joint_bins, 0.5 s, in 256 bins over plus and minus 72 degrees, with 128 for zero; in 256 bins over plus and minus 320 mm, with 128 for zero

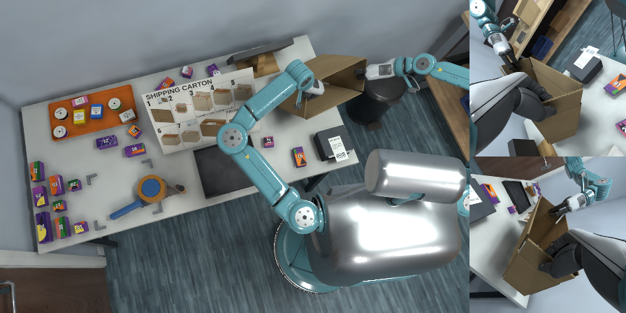R joints 126 39 -125 94 -20 25 86, 578 -86 1053, 47 25 -84, -12 97 22, 0, tips 17 39 124, 24 52 125, 4 51 125. L joints 112 41 -88 99 105 -73 -28, 503 139 1064, 13 23 -96, -12 97 22, 0, tips 15 -38 124, 22 -50 125, 5 -53 125. Torso joints 275. Base. Camera -47 440 2226, 30 -2 -96, -11 -99 -1

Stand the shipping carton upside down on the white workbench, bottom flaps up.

142 104 119 110 136 155 169 0 128 128 128 128 128 128 128 128 128 123 120 135 84 161 94 98 0 129 128 128 128 128 128 128 128 128 128 128 128 128
